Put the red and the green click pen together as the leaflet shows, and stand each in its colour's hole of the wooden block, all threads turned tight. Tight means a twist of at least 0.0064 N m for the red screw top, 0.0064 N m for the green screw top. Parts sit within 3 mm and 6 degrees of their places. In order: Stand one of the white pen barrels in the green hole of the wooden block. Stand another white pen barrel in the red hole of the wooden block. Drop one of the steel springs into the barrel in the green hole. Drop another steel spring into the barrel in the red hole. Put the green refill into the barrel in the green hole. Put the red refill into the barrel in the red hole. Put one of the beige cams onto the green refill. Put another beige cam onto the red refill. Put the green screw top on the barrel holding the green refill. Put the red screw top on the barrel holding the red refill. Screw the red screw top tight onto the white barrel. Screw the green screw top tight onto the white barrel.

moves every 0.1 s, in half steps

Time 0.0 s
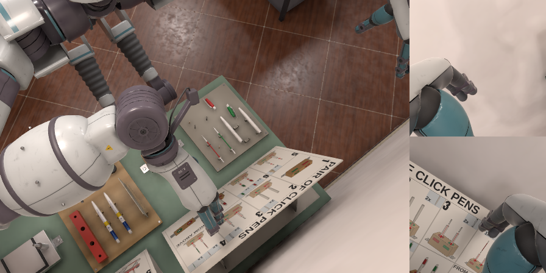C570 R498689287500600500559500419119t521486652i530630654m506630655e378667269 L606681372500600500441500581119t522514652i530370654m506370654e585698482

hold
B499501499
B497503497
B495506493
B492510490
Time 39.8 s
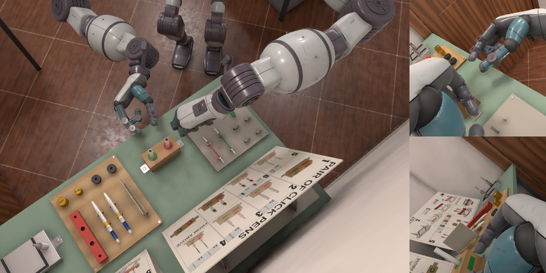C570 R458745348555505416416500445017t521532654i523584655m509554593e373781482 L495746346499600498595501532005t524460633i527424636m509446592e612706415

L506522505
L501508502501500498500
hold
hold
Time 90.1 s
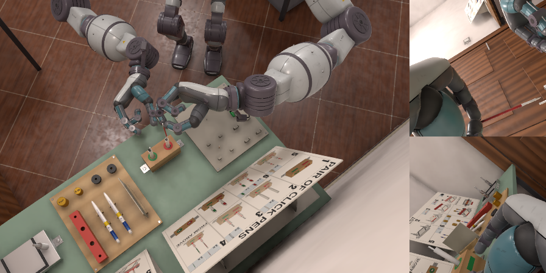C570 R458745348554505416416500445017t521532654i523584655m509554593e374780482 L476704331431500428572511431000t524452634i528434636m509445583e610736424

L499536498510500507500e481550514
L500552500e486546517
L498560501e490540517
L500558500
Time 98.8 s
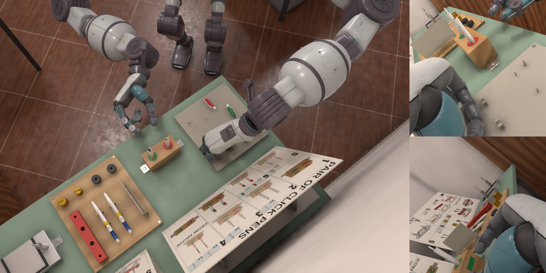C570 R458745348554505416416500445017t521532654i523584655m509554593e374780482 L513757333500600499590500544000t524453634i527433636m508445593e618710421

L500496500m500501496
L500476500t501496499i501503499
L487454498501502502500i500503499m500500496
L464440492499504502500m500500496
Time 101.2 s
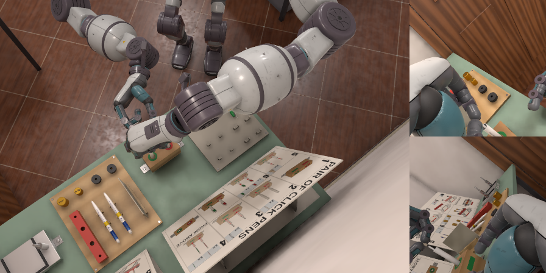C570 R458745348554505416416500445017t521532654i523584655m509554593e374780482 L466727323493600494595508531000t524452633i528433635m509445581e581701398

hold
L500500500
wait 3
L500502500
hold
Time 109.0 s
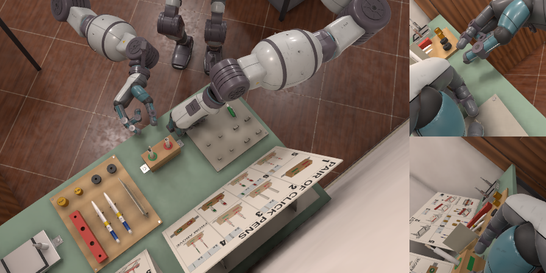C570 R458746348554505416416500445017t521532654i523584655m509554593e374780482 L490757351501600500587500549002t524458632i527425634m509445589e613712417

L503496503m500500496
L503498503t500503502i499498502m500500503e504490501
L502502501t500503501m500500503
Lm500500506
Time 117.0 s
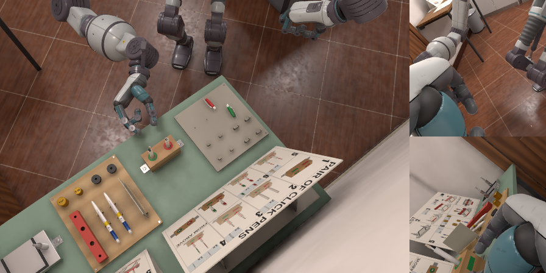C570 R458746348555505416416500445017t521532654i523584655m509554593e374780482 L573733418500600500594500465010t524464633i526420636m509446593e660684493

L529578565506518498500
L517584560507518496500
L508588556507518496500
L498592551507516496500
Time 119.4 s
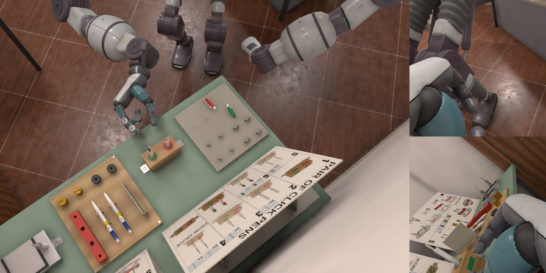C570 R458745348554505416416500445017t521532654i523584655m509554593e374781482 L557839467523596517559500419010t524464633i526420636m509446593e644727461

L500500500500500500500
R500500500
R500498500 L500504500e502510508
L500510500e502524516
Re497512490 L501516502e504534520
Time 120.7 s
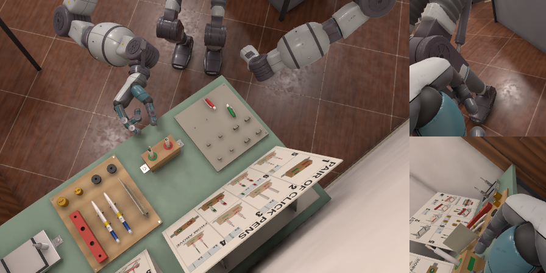C570 R458745348554505416416500446017t521532654i523584655m509554593e372793472 L557856467523596518559500419010t524464633i526420636m509446593e646750469

R502500499e501530475 L500536500e503546510
Re500528477 L499532498e503542510
R500500500e500524479 L499526498e503536510
Re500518485 L499520498e501528510
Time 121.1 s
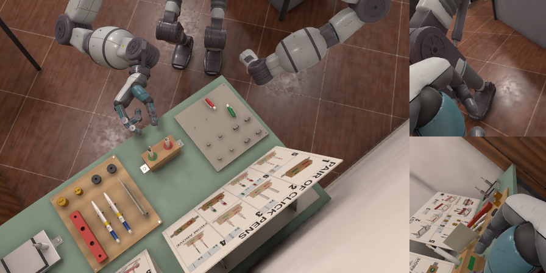C570 R458745348554505416416500445017t521532654i523584655m509554593e372800467 L557863467523596517559500419010t524464633i526420636m509446593e646759471

R500502500 L500514500e501522510
R500502500 Le501516510
R500502500
hold
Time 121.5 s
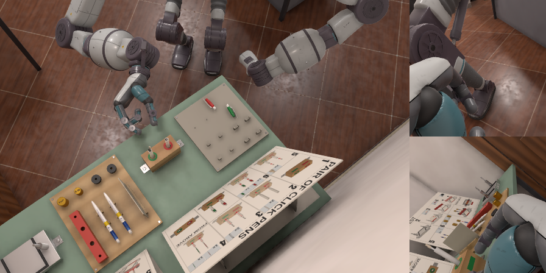C570 R458745348554505416416500445017t521532654i523584655m509554593e372801466 L557864467523596517559500419010t524464633i526420636m509446593e646763473

hold
hold
L490514501500506500500
L476532503499512498500
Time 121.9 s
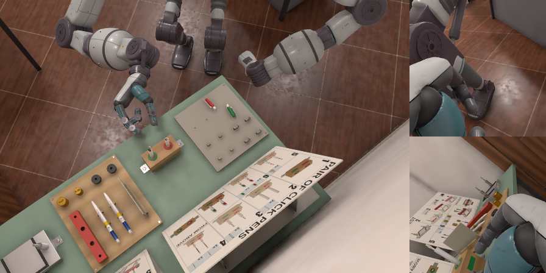C570 R458745348554505416416500446017t521532654i523584655m509554593e372801466 L555866467524596517557500418010t524464633i526420636m509446593e645764472

L460554505501520498500
L446570507501528496500
L438580509501532496500
L436582510501534496500
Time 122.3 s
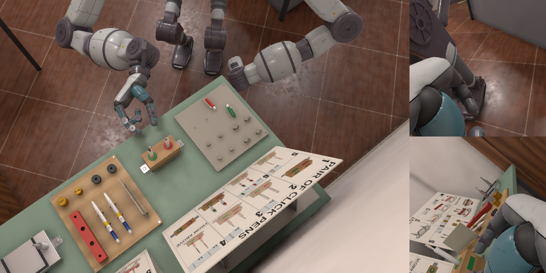C570 R458745348554505416416500446017t521532654i523584655m509554593e372801466 L544882469529595513538500408010t524464633i526420636m509446593e632785469

L436582510500534494500
L435582506500532494500
L435580504499530496500
L435580500499530496500
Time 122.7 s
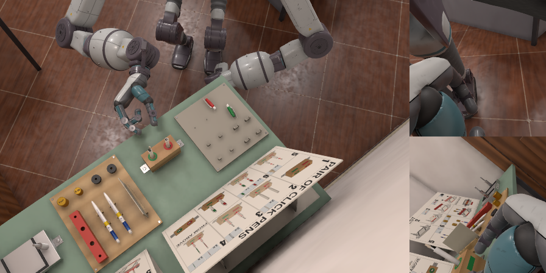C570 R458745348554505416416500446017t521532654i523584655m509554593e372801466 L531900470535594506515500401010t524464633i526420636m509446593e611804464

L436580493499528496500
L435578490499526498500
L436576481498522499500
L437574475498520499500
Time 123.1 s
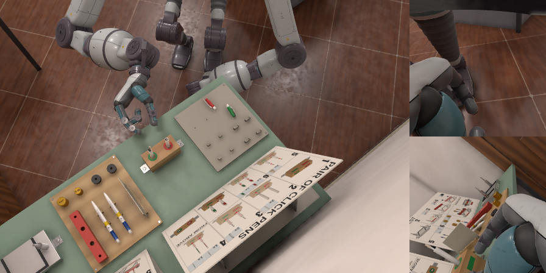C570 R458745348554505416416500446017t521532654i523584655m509554593e372801466 L517917466538593499497500400010t524464633i526420636m509446593e589816460

L437572468498518501500
L437570462498514501500
L441570463498512501500
L446570465499512502500
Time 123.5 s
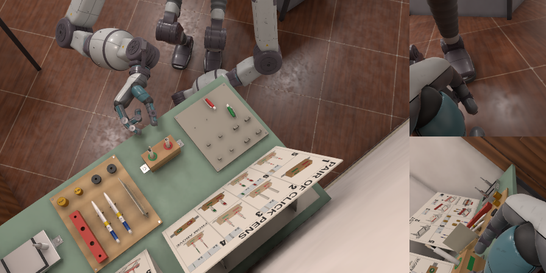C570 R458745348554505416416500446017t521532654i523584655m509554593e372801466 L504933458538592495486500401010t524464633i526420636m509446593e566823456

L461568474499508502500
L475566484498506501500
L486554494
L493538498
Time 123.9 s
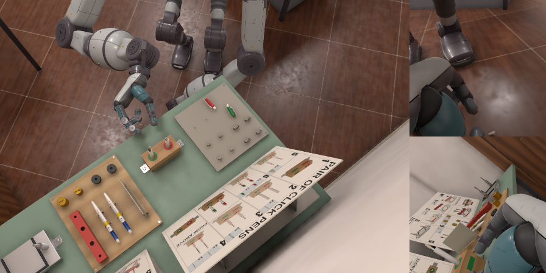C570 R458745348554505416416500446017t521532654i523584655m509554593e372801466 L499946455538592494483501402010t524464633i526420636m509446593e549826456

L500520500
L500506500499500502500
hold
hold
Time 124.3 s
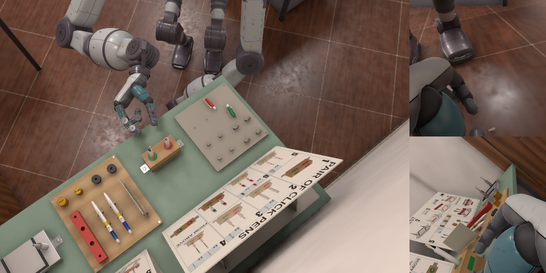C570 R458745348554505416416500445017t521532654i523584655m509554593e372801466 L499948455537593493483500402010t524464633i526420636m509446593e548826457

L510512497
L517524493500498500500
L523534493500496500500
L523536493500494500500
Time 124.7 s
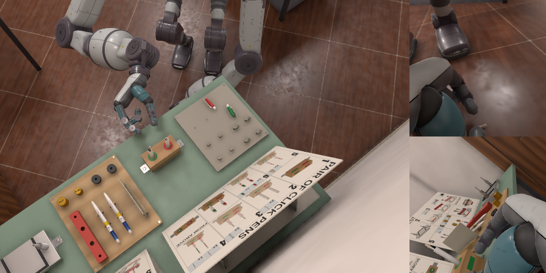C570 R458745348554505416416500446017t521532654i523584655m509554593e372801466 L503954454537593494485500401010t524464633i526420636m509446593e547827458

L516532499
L507522504
L504512505
hold
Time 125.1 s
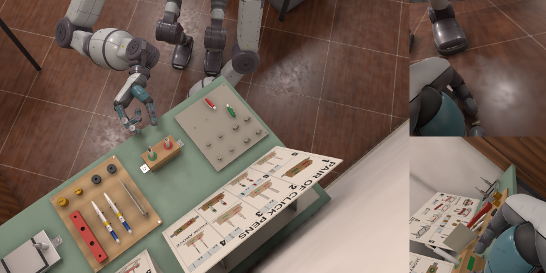C570 R458745348554505416416500445017t521532654i523584655m509554593e372801466 L505958454537593495486500401010t524464633i526420636m509446593e544827459

hold
hold
hold
L500502500
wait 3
L501502502
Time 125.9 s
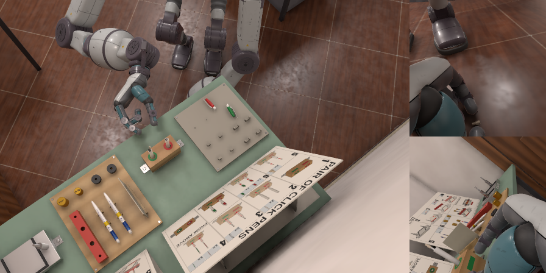C570 R458745348554505416416500445017t521532654i523584655m509554593e372801466 L505958454537593495486500401010t524464633i526420636m509446593e544827459

L501506504
L499508504
L499506504
L499506504
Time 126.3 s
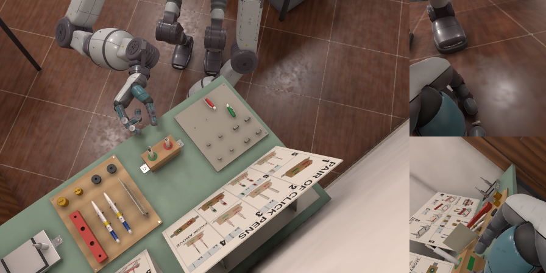C570 R458745348554505416416500445017t521532654i523584655m509554593e372801466 L505959455537593494486500401010t524464633i526420635m509446593e543828460

L500500500
hold
Lt500499500
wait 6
L500502500
hold
hold
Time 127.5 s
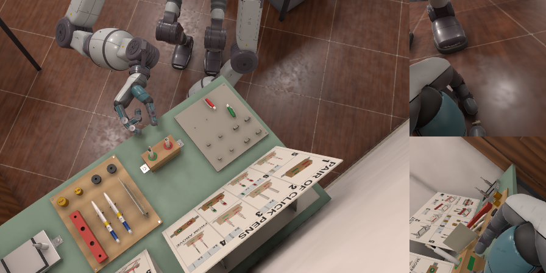C570 R458745348554505416416500445017t521532654i523584655m509554593e372801466 L505959455537593495486500401009t524463633i526420635m509446593e543828460

Lt499498500i500503500
Lt500496500i501505500
hold
Li501505500
Lt499498500i500505500
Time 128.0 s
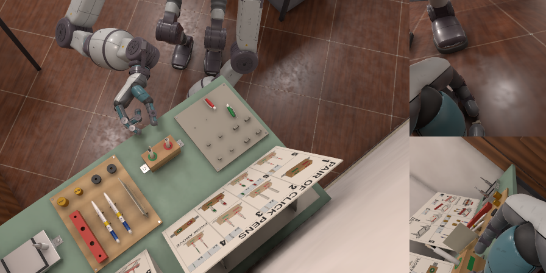C570 R458745348554505416416500445017t521532654i523584655m509554593e372801466 L505959455537593494486500401004t525460633i527425635m509446593e543828460

Lt499498500i500505500
Lt499497500i500505500
Lt500496500i501505500
Li501505500
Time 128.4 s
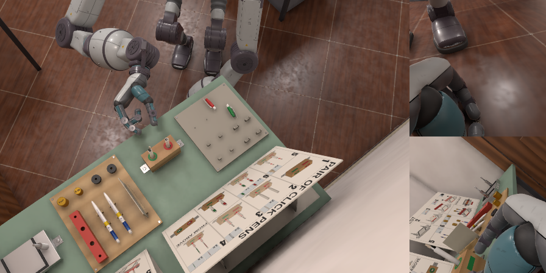C570 R458745348554505416416500445017t521532654i523584655m509554593e372801466 L505959455537593494486500401000t524458633i527431636m509446593e543828460

Lt500496500
Lt500496500i500502500
Lt500496500
Lt500496500
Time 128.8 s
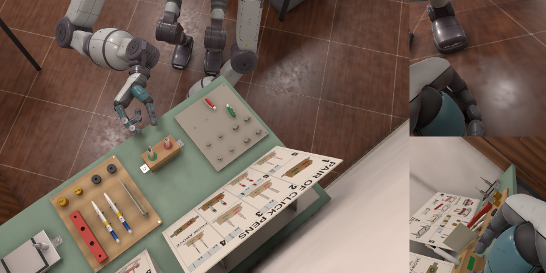C570 R458745348554505416416500445017t521532654i523584655m509554593e372801466 L505959455537593494486500401000t525454633i528435636m509446593e543828460

Lt499500500
Lt500499499i501503498m500500498
Lt500498499i501504498m500501496
Lt500497499
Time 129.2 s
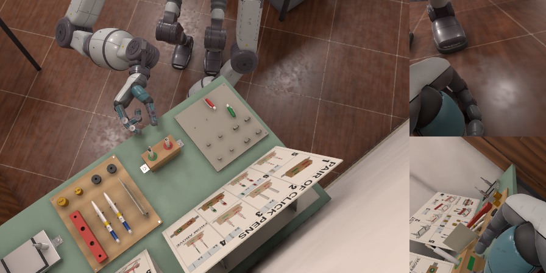C570 R458745348554505416416500445017t521532654i523584655m509554593e372801466 L505959455537593495486500401000t524454633i528435635m509446591e543828460

Lm500500496
Lm500500496
Lm500500496
Lm500500496
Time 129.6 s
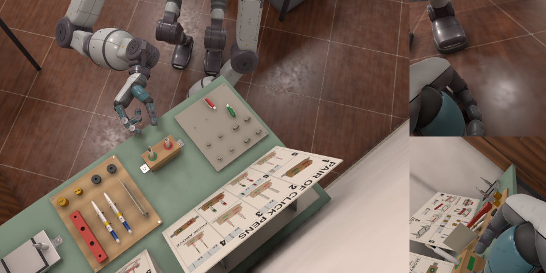C570 R458745348554505416416500445017t521532654i523584655m509554593e372801466 L505959455537593495486500401000t525454633i528435636m509446586e543828460

hold
Lm500500497
L500498500
L500490500m500499498
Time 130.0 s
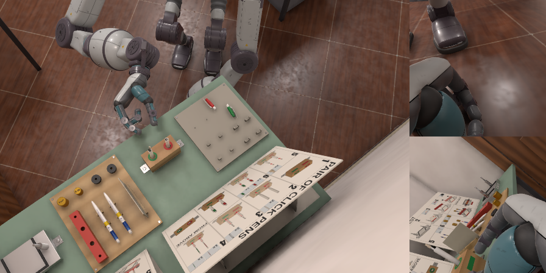C570 R458745348554505416416500445017t521532654i523584655m509554593e372801466 L505959455537593495486500401000t524454633i528435636m509446583e543828460

L500482500t500498499i500502499
L500472500m500499501
L502466499m500500502
L501462498m500500503
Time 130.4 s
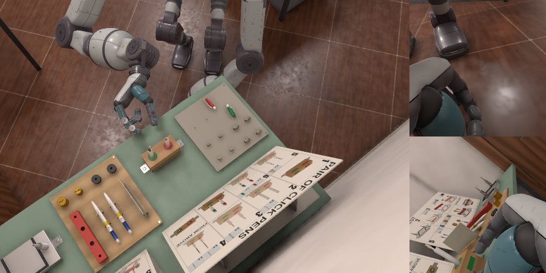C570 R458745348555505416416500445017t521532654i523584655m509554593e372801466 L505953455537593494486500401000t524454633i528435636m509445583e549827459

L502470499
L500486500
hold
hold
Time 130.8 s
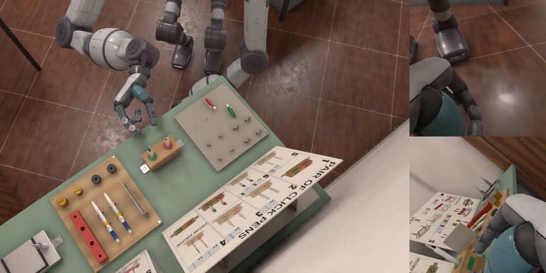C570 R458745348554505416416500445017t521532654i523584655m509554593e372801466 L505949455537593494486500401000t524454633i528435636m509445585e553826458

R500502500 L499498498
L499492498e500496506
R500502500e499488511 L499486498e498490515
Re501482516 L499480498e497482518
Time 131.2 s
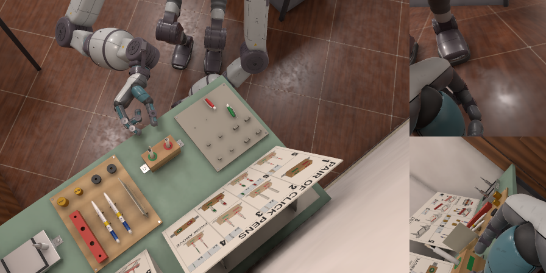C570 R458746348554505416416500445017t521532654i523584655m509554593e372800467 L505948454537593495486500401000t524454633i528435636m509445585e553825459

R500502500e500478523 L500474500498500501500e495474518
Re501474525 L500470500e493468519
Re501470527 L500466500e490464517
Re501468527 L500462500e490462517
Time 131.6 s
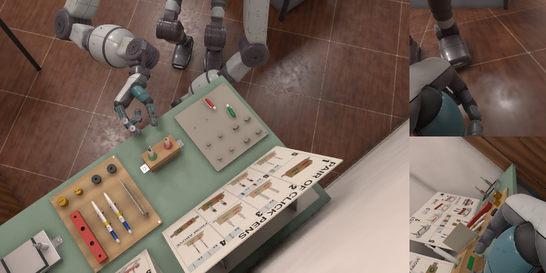C570 R458746348554505416416500445017t521532654i523584655m509554593e372795472 L505941454537593494486499401000t524454633i528435636m509445585e551819463

Re502466529 L500460500e490460515
Re503466526 L498460501e490460515
Re503468526 L501462502e490462515
R498500501e504470522 L500464500e492464515
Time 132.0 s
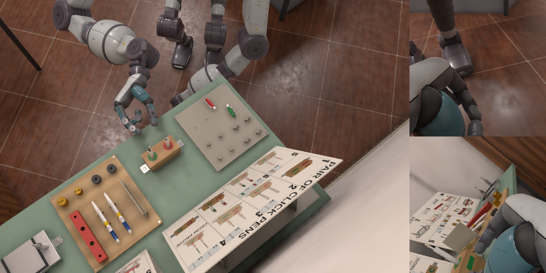C570 R458746348554505416416500445017t521532654i523584655m509554593e373787478 L504932454537593494486499401000t524454633i528435636m509445585e550810467

Re504472520 L500466500e493468512
R500500500e502476516 L501472504e493472512
Re503480512 L501476502e495478512
R500498500 L499482502e495486510
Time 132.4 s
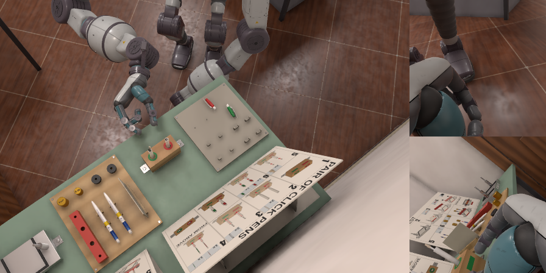C570 R458746348555505416416500445017t521532654i523584655m509554593e374782481 L505926454537593494486499401000t524454633i528435636m509445585e549803469

L501490502e496494509
L501496502e496500507
Le499502504
hold
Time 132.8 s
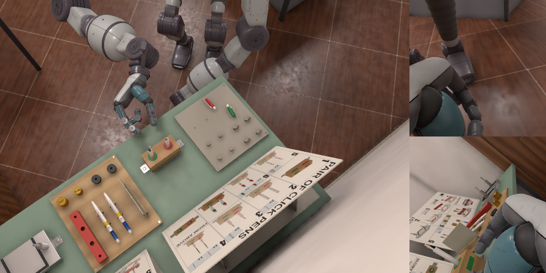C570 R458746348554505416416500445017t521532654i523584655m509554593e374781482 L504924455537593494486499401000t524454633i528435636m509445585e548803471

hold
L502498499
L507486509502498499500
L514470519502496499500
